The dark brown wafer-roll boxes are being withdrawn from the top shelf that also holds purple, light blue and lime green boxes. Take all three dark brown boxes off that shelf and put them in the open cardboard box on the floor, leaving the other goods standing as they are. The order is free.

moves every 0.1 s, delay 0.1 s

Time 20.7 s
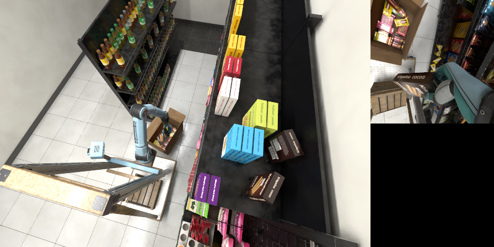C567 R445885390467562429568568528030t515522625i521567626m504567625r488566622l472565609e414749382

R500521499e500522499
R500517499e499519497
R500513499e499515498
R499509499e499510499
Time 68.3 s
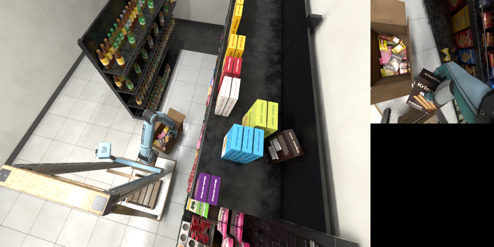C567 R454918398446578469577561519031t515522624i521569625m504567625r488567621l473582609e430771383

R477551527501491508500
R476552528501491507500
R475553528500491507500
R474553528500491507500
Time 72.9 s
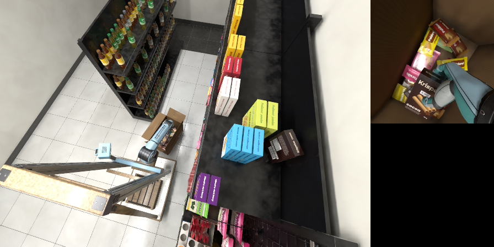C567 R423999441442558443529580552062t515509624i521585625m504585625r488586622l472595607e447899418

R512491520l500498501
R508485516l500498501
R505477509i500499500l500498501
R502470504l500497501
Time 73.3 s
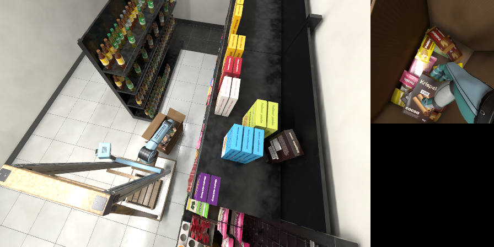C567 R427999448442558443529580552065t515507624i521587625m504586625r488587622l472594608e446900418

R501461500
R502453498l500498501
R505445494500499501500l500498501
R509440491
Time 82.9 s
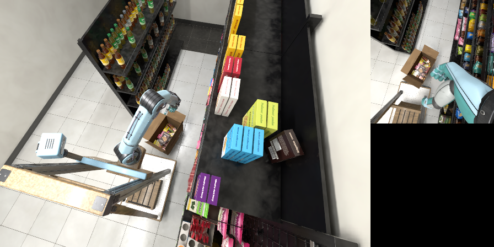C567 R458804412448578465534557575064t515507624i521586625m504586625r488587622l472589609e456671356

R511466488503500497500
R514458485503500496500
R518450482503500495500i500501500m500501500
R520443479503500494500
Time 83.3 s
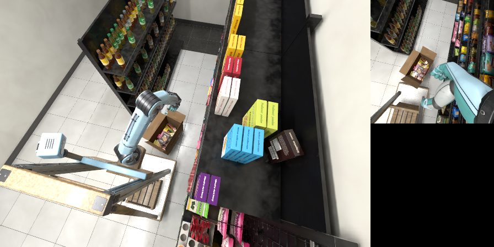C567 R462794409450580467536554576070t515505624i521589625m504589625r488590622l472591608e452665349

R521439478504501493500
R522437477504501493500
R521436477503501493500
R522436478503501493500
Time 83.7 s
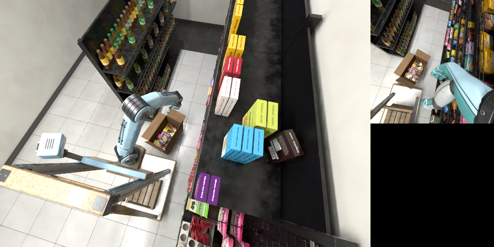C567 R469774401457585471541547578070t515504624i521590625m504589625r488591622l472592608e441654336

R521436478503501492500
R521437478503501492500
R521436478502501491500
R521437477502501491500
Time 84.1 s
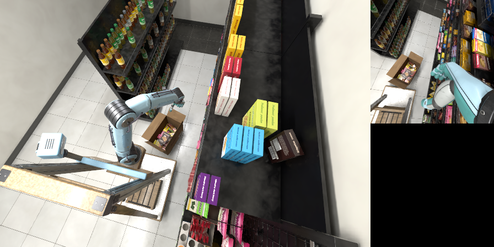C567 R478752394465590475546540580070t515504624i521590625m504589625r488591622l472592608e427647325

R521436477502502491500
R520437477502502491500
R520436478502502491500
R520437478501502490500
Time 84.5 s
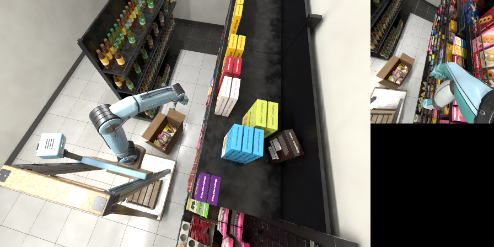C567 R486731386474594478551532580070t515504624i521590625m504589625r488591622l472592608e416644318

R520436478501502490500
R519437477501502489500
R519437477501502489500
R518437477501503489500
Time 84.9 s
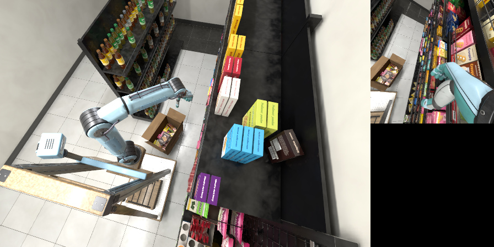C567 R493709379486597481557524579070t515504624i521590625m504589625r488591622l472592608e408643313

R519436477502503489500
R518436476502503489500
R518437475502503488500
R518438475501503488500
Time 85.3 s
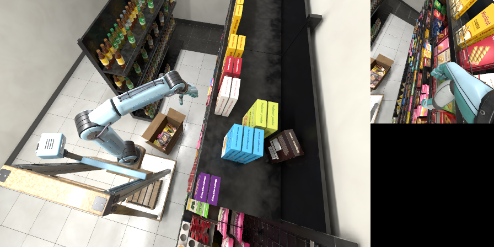C567 R501686371498599483562514577070t515504624i521590625m504589625r488591622l472592608e404643311

R518438475502503487500
R518439474502504486500
R519440472503504485500
R520441470503505485500
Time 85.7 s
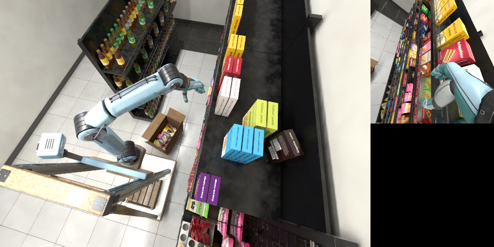C567 R508665362513598485566502575070t515504624i521590625m504589625r488591622l472592608e403643310

R524444468503505485500
R528448466503505485500
R534455464502506485500
R540462462502507486500
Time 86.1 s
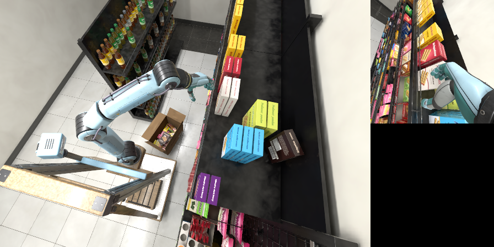C567 R517645352530595488570487570070t515504624i521590625m504589625r488591622l472592608e405643310

R546470461502507487500
R549476461503507488500
R552481461503507489500
R553484461503508489500
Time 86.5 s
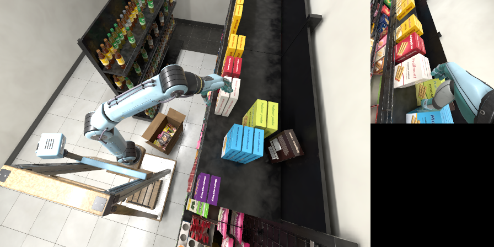C567 R533633338543589487572474564070t515504624i521590625m504589625r488591622l472592608e413644311

R555487461503508489500e539507496
R555489461503507489500
R555491461503507489500
R556493463503507489500
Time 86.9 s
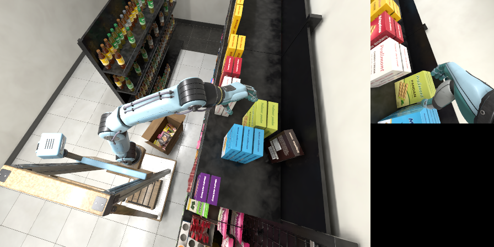C567 R553628325553584486574463556070t515504624i521590625m504589625r488591622l472592608e427646310

R557495465503507489500
R558498466504507489500
R558502469505506489500
R558506475506506489500
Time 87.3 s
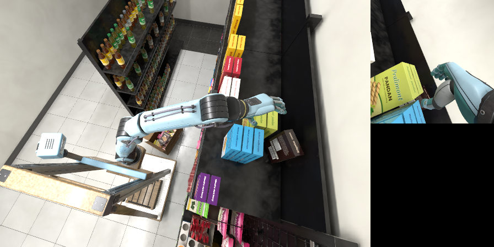C567 R574626312562577485573451548070t515504624i521590625m504589625r488591622l472592608e444652308

R553510483506505490500
R546513491506505491500
R536513497505504493500
R526511501505503495500
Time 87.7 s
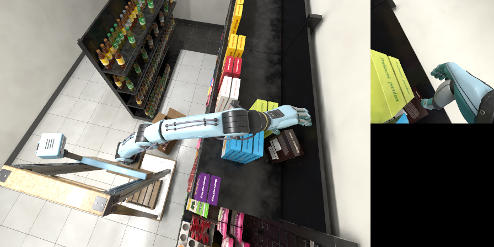C567 R593629305569571485569440540070t515504624i521590625m504589625r488591622l472592608e460661305

R515507502
hold
hold
hold
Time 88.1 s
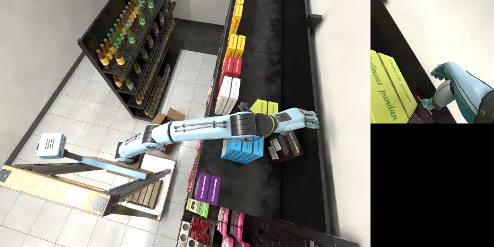C567 R601632305572568487568436535070t515504624i521590625m504589625r488591622l472592608e465664305

hold
hold
R497499500
hold
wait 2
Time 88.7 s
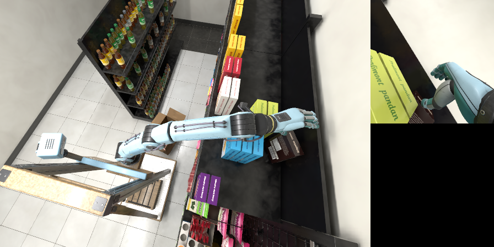C567 R601632305572568487568436535070t515504624i521590625m504589625r488591622l472592608e464664305

hold
R498500500r500499500
R498502500501500501500
R498504500502500502500
R498505499503500503500
R499505498
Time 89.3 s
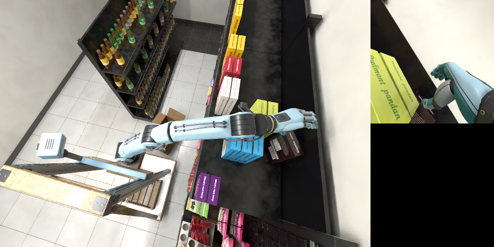C567 R601633306571569487568436535070t515504624i521590625m504589625r488590622l472592608e464664305

R498505498502501502500
R499505499502501503500
R499505499502501503500
R499506499502500503500
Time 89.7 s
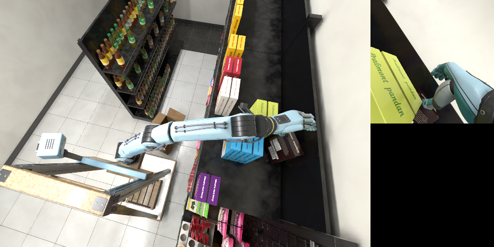C567 R601636305569572489571437532070t515504624i521590625m504589625r488590622l472592608e464664305

R498506499502500502500
R498505498501500502500
R498505498500501502500
R499506497
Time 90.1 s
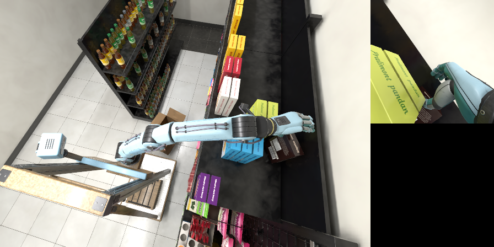C567 R601638305567574490573439531070t515504624i521590625m504589625r488590622l472592608e465664305

R499506498500501502500
R498505498500501502500
R499506498
R499505498499500502500
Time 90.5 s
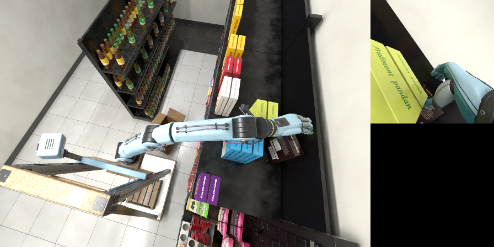C567 R601641304565576489575441530070t515504624i521590625m504589625r488590622l472592608e465664305

R498505498499500502500
R499505498499500502500
R499506498500501502500
R499505498500501502500
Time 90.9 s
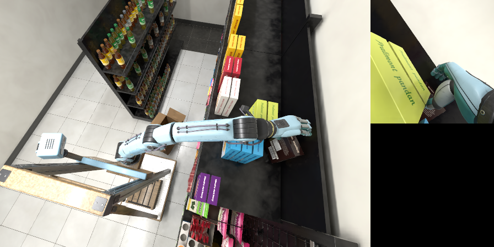C567 R601643303563577488576443531070t515504624i521590625m504589625r488590622l472592608e465664305

R498505499500501502500
R498505499499501502500
R498505498499501502500
R499505498500500502500
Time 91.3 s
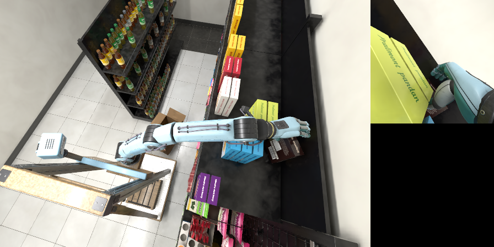C567 R601646303561579488578445530070t515504624i521590625m504589625r488590622l472592608e465665306

R499506498500500502500
R499505498500500502500
R498505498499501502500
R499505498499501502500t500504500i500497500m500497500r500498500l500497501
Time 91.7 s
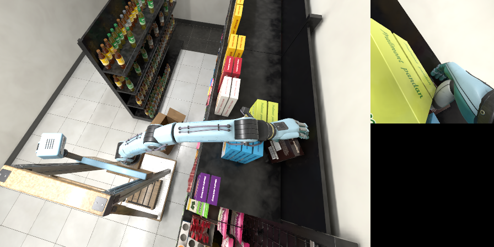C567 R602648302558580487579447530070t515504624i521590625m504589625r488590622l472592608e466665305

R499506498500501502500i500498500m500499500r500496500l500496501
R499506498500501502500t500509500i500495500m500498500
R499506498500501502500t500514499i500492500m500496499l500499500
R499506498499500502500t501514499i500492500m500495499
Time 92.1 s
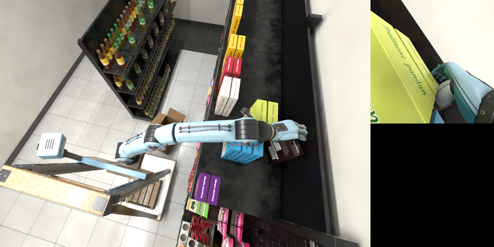C567 R602650301556581486581449529064t515509624i521587625m504588625r488586622l473588609e467665306

R499506499499500502500t500494500i500502500m500499500
Rt500487501
R498501499500501501500t499485501
Rt500491500
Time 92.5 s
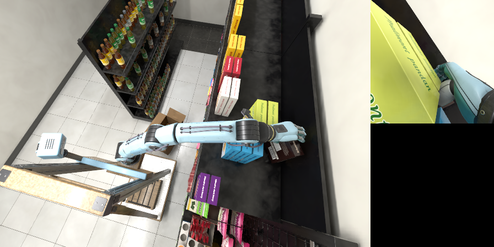C567 R602653301554583485582451529059t515511624i521584625m504585625r488586622l472588609e467666306

Rt500497499i500499500m500499500r500499500l500499500
R498499500t500502500i500495500m500495500r500496500l500496500
Rt500505500r500495500l500495500
Rt500506500i500495500m500495500r500495500l500496500
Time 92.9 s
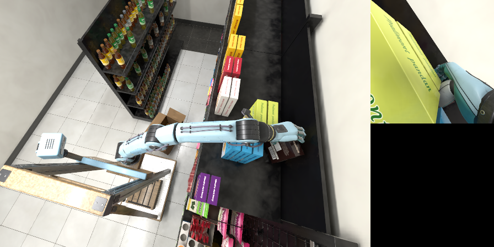C567 R602653301554583485583452529065t515504624i521584625m504584625r488585622l473586609e467666306

Rt500505500i500495500m500495500r500495500l500496500
Rt500505500i500495500m500495500r500495500l500496500
Rt500505500i500495500m500495500r500495500l500496500
Rt500505500i500495500m500495500r500495500l500496500
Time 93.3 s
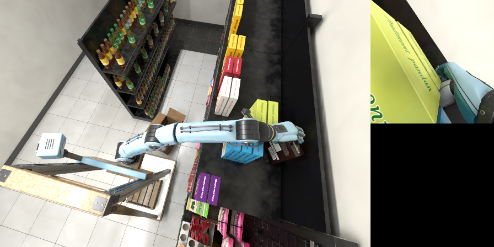C567 R602653301554583485583452529052t515511624i521578625m504577625r488578622l473580609e467666306

Rt500505500i500495500m500495500r500494500l500496500
Rt500505500i500495500m500495500r500494500l500501500
Rt500501500i500495500m500495500r500499500
Rt500500499i500501500m500495500
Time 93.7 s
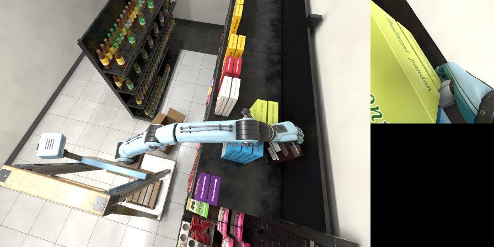C567 R602653301554583485583452529042t515514625i521572625m504571625r488572622l472577609e467666306

Rt500503500i500499500m500500499r500498499
Rt501510499i500497499m500500499
Rt501516498i500493498m500498499
Rt501518497i500492498m500496499
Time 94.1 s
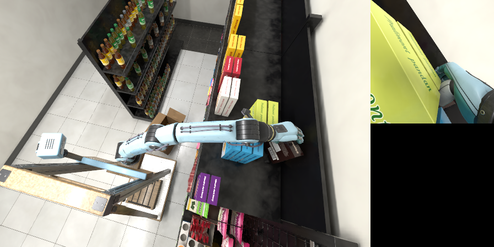C567 R602653301553583485583452529039t515515624i521570625m504569625r488571622l472579609e467666306

Rm500495499r500498499
Ri500493499m500494499r500497499
Rt500515498
Rr500498500
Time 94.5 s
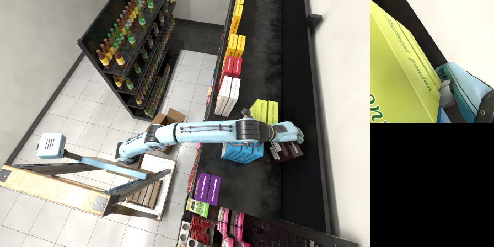C567 R602653301553583485583452529035t515518624i521568625m504568625r488570621l472579609e467666306

hold
hold
R497496497502501499500
R495492495505503499500
R493487492508506498500
